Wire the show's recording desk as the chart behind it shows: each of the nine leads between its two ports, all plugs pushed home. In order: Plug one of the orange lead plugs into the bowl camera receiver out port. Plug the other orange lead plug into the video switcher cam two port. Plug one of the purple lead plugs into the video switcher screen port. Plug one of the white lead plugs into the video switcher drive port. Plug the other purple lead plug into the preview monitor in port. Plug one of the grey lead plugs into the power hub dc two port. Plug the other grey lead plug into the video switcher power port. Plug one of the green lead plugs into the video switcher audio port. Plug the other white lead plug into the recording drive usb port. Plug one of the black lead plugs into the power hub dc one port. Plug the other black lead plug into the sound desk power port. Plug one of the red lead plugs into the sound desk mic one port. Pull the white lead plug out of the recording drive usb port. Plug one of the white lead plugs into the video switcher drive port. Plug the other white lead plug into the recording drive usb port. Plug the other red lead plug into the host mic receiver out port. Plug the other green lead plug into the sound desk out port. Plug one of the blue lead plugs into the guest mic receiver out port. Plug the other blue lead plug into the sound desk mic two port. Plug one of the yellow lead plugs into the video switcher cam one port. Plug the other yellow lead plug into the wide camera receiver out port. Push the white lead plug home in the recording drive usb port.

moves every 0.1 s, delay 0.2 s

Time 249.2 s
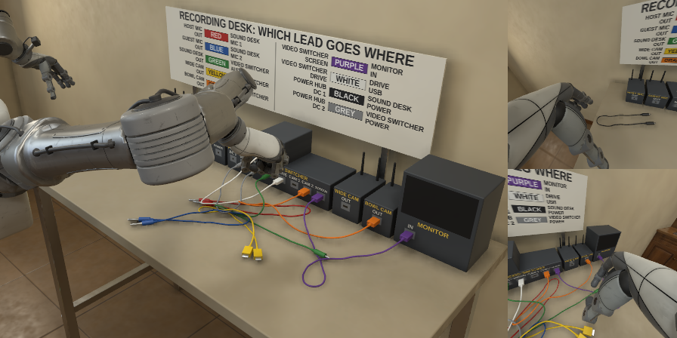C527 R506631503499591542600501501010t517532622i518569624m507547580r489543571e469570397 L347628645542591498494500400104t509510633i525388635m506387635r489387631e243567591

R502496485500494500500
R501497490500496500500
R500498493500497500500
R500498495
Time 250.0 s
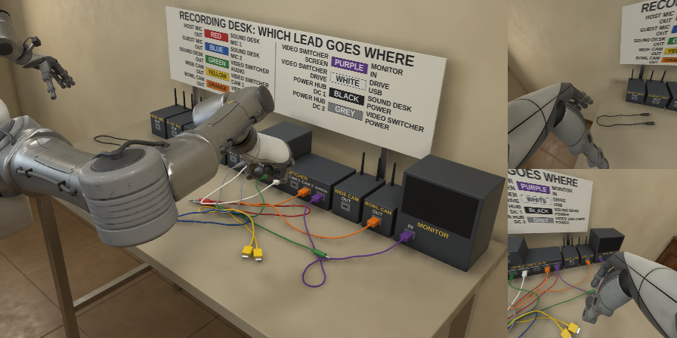C527 R508629495494591542599501512010t517532622i518569624m507547580r489543571e462578387 L347629646542591498494500400104t509510633i525388635m506387635r489387631e243567591

hold
R498500500
hold
hold
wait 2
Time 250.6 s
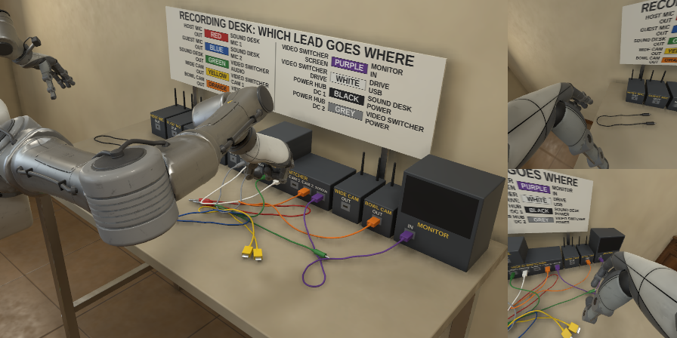C527 R507629495494591542599501512010t517532622i518569624m507547580r489543571e462578387 L347628646542591498494500400104t509510633i525388635m506387635r489387631e243567591

Li498500500m499510500r500504501
Li495500500m499537491r499525499
Li493500500m499558467r499561478
Li494500500m501550450r500563450
Lm501526461r502538445
Lm501507479r502509464
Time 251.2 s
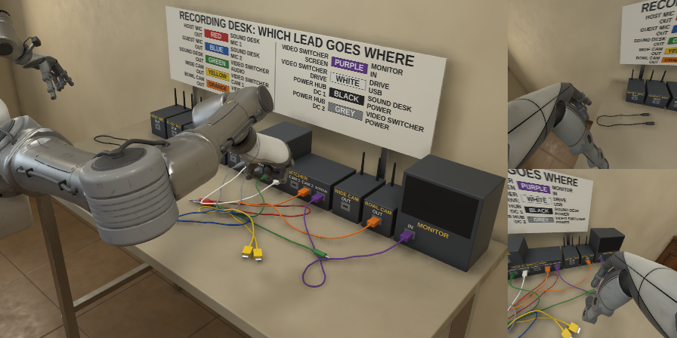C527 R507629495494591542599501512010t517532622i518569624m507547580r489543571e462578387 L347628646542591498494500400077t509510633i518388635m505446603r488447609e243567591

Lm501501492r501499488
Lr500500496
L500500499t500497501i499506501m500500498
L507504501500501500500t501493501i499509501
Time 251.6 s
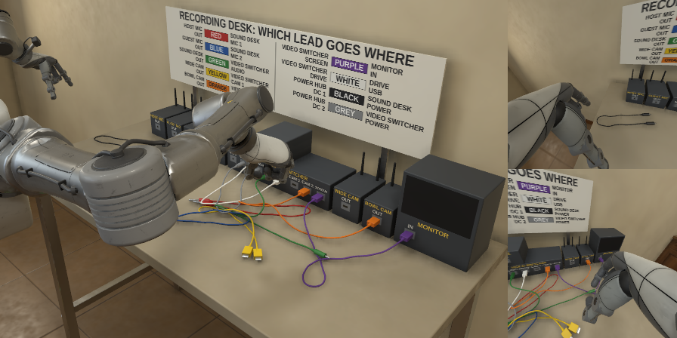C527 R507629495494591542599501512010t517532622i518569624m507547580r489543571e462578387 L347628646542591498494500400074t509510633i517388634m507452581r489456573e243567591

L515511502500503500500t502490501i500511501r500500499
L527519505500505500500t502490500i500510500
L536525507500507500500t501491500i500510498
L543529508500508500500t502491498i500511494
